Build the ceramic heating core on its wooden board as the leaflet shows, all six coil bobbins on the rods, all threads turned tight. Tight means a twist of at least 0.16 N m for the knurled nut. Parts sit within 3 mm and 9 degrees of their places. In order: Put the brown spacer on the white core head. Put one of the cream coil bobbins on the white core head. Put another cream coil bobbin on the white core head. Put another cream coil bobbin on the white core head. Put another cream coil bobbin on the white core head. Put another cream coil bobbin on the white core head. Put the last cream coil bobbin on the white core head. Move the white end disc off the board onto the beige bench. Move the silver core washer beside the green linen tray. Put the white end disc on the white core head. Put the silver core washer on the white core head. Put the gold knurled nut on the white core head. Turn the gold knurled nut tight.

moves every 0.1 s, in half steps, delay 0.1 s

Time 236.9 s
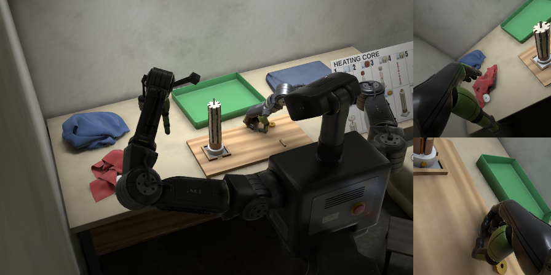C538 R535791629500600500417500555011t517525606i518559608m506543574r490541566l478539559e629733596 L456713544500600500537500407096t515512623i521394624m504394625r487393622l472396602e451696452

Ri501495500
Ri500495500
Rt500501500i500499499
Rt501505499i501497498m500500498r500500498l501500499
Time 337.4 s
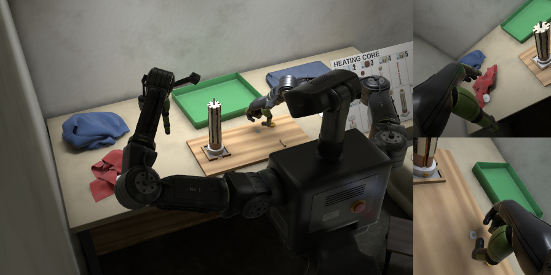C538 R537781627500600500417500555017t517524607i517570608m507543574r490541566l478539560e632728596 L456713543500600500537500407096t515512623i521394624m504394625r487393622l472396602e451695452

hold
hold
hold
R503514500
R503530500
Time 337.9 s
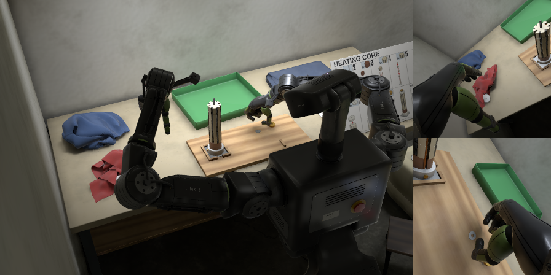C538 R537781627500600500417500555018t517524606i517570608m507543574r490541566l478539560e632728596 L456713544500600500537500407096t515512623i521394624m504394625r487393622l472396602e451695452

R504540498
R503538500
R503530500
R501518498
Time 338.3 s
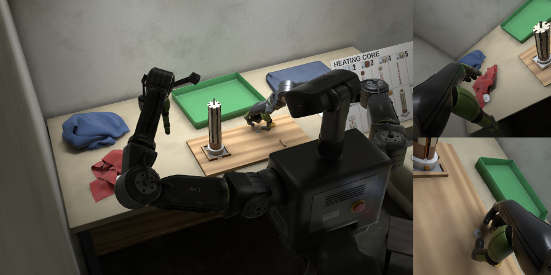C538 R537788627500600500417500555018t517524606i517570608m507543574r490541566l478539560e632732596 L456713544500600500537500407096t515512623i521394624m504394625r487393622l472396602e451695452

R502508497
hold
R503498500
hold
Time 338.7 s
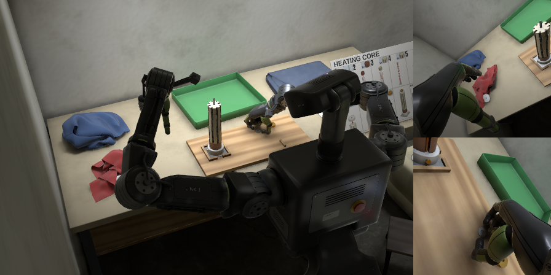C538 R537791627500600500417500555018t517524606i517570608m507543574r490541566l478539560e631733596 L456713544500600500537500407096t515512623i521394624m504394625r487393622l472396602e451695452

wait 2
Rt501505500i501495500
hold
Rt500504500i500495500
Rt500502500i500495500
Ri501495500
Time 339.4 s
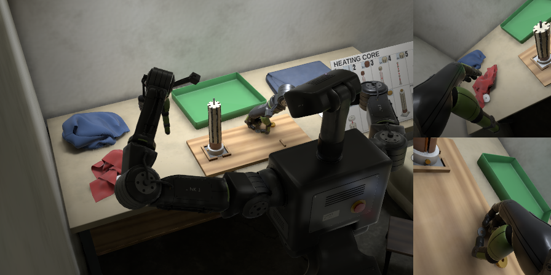C538 R537791627500600500417500555011t518528606i518565608m507543574r490541566l478539560e631733596 L456713544500600500537500407096t515512623i521394624m504394625r487393622l472396602e451695452

Rt500497500i501495500
Ri501495500
Ri500495500
Ri500495500
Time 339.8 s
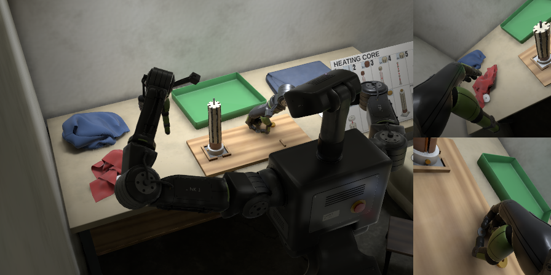C538 R537791627500600500417500555010t518527606i519559608m507543574r490541566l478539560e631733596 L456713544500600500537500407096t515512623i521394624m504394625r487393622l472396602e451695452

Ri500495500
Ri501495500
Rt500502499i500499499l501500499
Rt500505499i501497498m500500497r500500497l501500498
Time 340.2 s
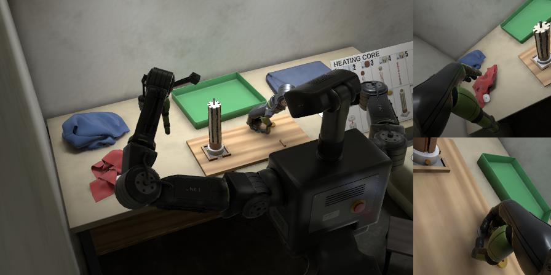C538 R537791627500600500417500555008t518526606i519554608m507543574r490541566l478539560e631733596 L456713544500600500537500407096t515512623i521394624m504394625r487393622l472396602e451694452

Rt500505500i500498500m499500500r499500500l501500500
Rt500504501m500500501r500500501
Rt500504501m500500502l500500501
Rt500505500
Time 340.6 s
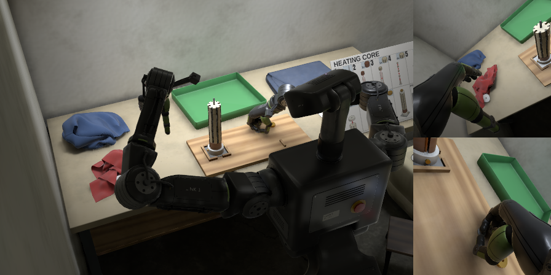C538 R537791627500600500417500555001t518532607i519551608m506543574r490540566l479539560e631733596 L456713544500600500537500407096t515512623i521394624m504394625r487393622l472396602e451695452

Rt500505500
Rt500505500
Rt500505500
Rt500505500
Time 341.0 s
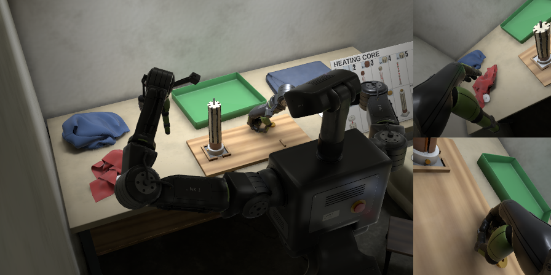C538 R537791627500600500417500555000t518537607i519551608m506543574r490540566l479539560e631733596 L456713544500600500537500407096t515512623i521394624m504394625r487393622l472396602e451695452

Rt500505499
Rt500501498i500498498r500500499
R503490500t500499499i500499499e496488502
R503478500t500493500i499507500
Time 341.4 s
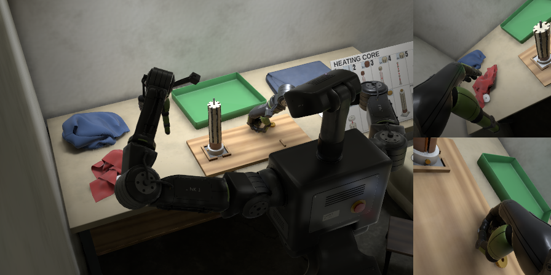C538 R537791627500600500417500555000t517540607i519552608m506543574r490540566l479539560e631733596 L456713544500600500537500407096t515512623i521394624m504394625r487393622l472396602e451695452

R502468497t500488500i498516500
R501462498t500488499i498516500
R503462500t500490500i499512500
R503466500
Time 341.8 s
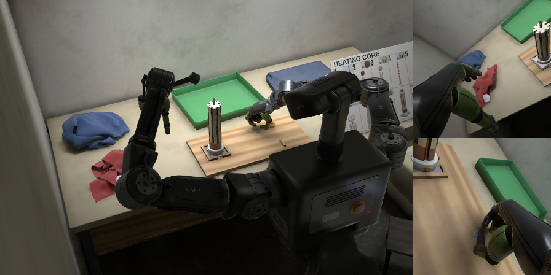C538 R537784627500600500417500555012t517528606i517566608m506543574r490540566l479539560e632729596 L456713543500600500537500407096t515512623i521394624m504394625r487393622l472396602e451695452

R503474500
R503486500
hold
hold
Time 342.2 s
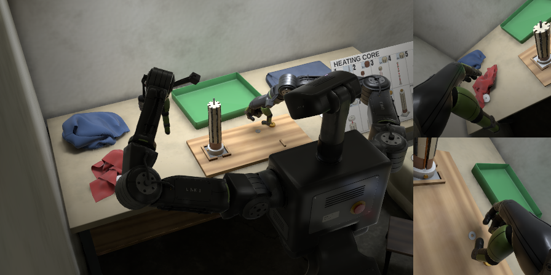C538 R537780627500600500417500555017t517524607i517570608m506543574r490540566l479539560e632728596 L456713544500600500537500407096t515512623i521394624m504394625r487393622l472396602e451695452

R501516498
R501532498
R503540500
R503536500
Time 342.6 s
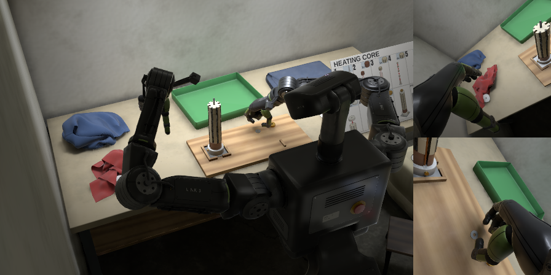C538 R537785627500600500417500555017t517524607i517570608m506543574r490540566l479539560e632731596 L456713544500600500537500407096t515512623i521394624m504394625r487393622l472396602e451695452

R504528498
R501518498
R501508498
hold
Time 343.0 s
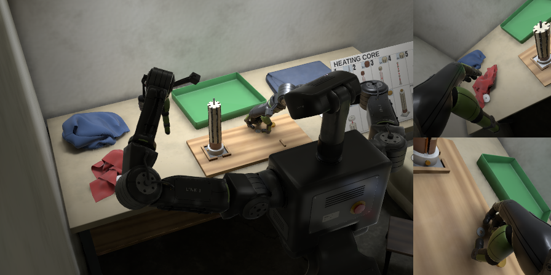C538 R537791627500600500417500555017t517524607i517570608m506543574r490540566l479539560e631733596 L456713544500600500537500407096t515512623i521394624m504394625r487393622l472396602e451695452

hold
Rt500505500i500495500
hold
Ri500494500
R503498500i501494500
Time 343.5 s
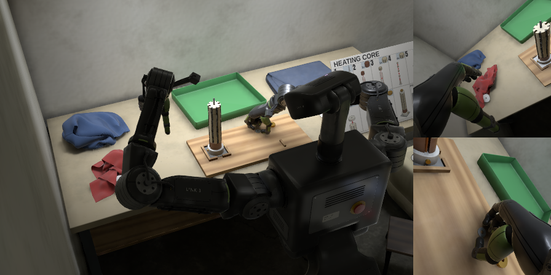C538 R537791627500600500417500555011t517528607i517566608m506543574r490540566l479539560e631733596 L456713544500600500537500407096t515512623i521394624m504394625r487393622l472396602e451695452

Rt500501500i501494500
Rt500501500i501494500
Rt500503500i501494500
Rt500504500i500494500
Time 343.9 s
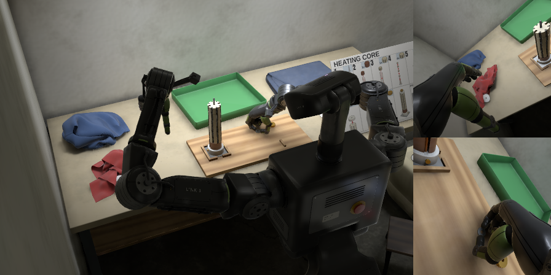C538 R537791627500600500417500555006t517530607i518559608m506543574r490540566l479539560e631733596 L456713544500600500537500407096t515512623i521394624m504394625r487393622l472396602e451695452

Rt500504500i500494500
Rt500504500i500495499
Rt500504500
hold
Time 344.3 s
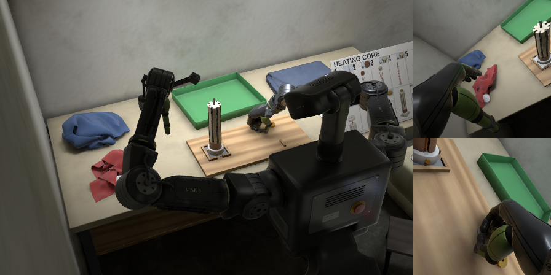C538 R537791627500600500417500555000t517535607i519552608m506543574r490540566l479539560e631733596 L456713544500600500537500407096t515512623i521394624m504394625r487393622l472396602e451695452

Rt500504500i500499500
hold
Rt500504500
Rt500505499
Rt500502498i500497498m500500499
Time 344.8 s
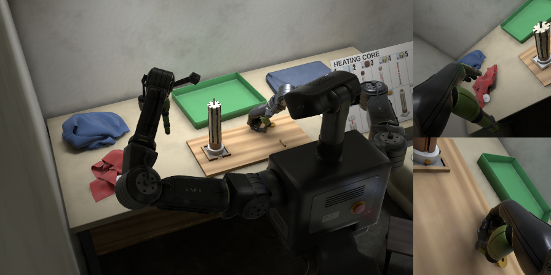C538 R537791627500600500417500555000t517540607i519552608m506543574r490540566l479539560e631733596 L456713544500600500537500407096t515512623i521394624m504394625r487393622l472396602e451695452

R503490500t500500499i500499499
R503478500t500493500i499507500e499482502
R501468498t500487500i498516500m500500501
R502464497t500486501i498517500
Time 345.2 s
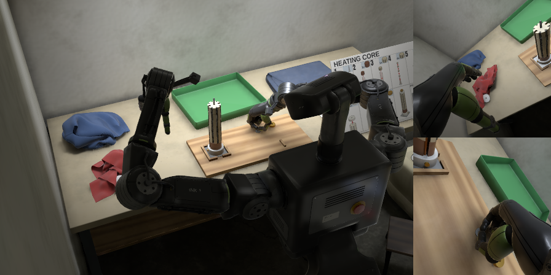C538 R537788627500600500417500555000t517537607i519555608m507543573r490540566l479539560e631732596 L456713544500600500537500407096t515512623i521394624m504394625r487393622l472396602e451695452

R503460500
R503464500t500495500
R503474500i500502500
hold
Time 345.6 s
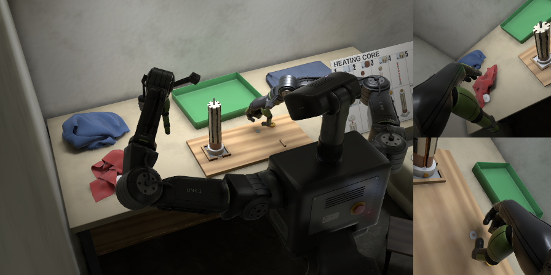C538 R537781627500600500417500555017t517524607i517570608m507543574r490540566l479539560e632728596 L456713544500600500537500407096t515512623i521394624m504394625r487393622l472396602e451695452

hold
hold
R502514497
R502532497
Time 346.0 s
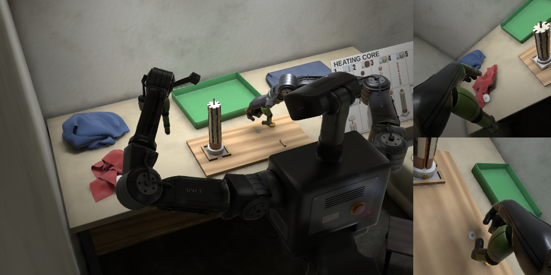C538 R537782627500600500417500555018t517524607i517570608m507543574r490540566l479539560e632728596 L456713544500600500537500407096t515512623i521394624m504394625r487393622l472396602e451695452

R502540497
R501538498
R503528500
R503518500
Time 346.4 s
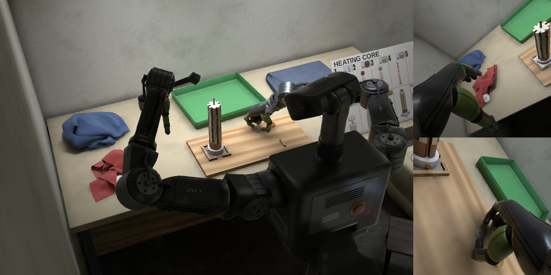C538 R537790627500600500417500555018t517524607i517570608m507543574r490540566l479539560e631732596 L456713544500600500537500407096t515512623i521394624m504394625r487393622l472396602e451695452

R503508500
hold
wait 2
Rt500505500i500495500
hold
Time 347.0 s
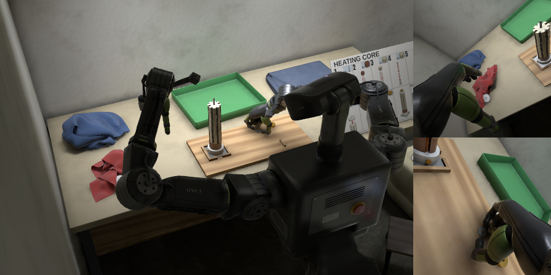C538 R537791627500600500417500555018t517524607i517570608m507543574r490540566l479539560e631733596 L456713544500600500537500407096t515512623i521394624m504394625r487393622l472396602e451695452

Ri500495500
Ri501495500
Ri501495500
Rt500497500i501495500
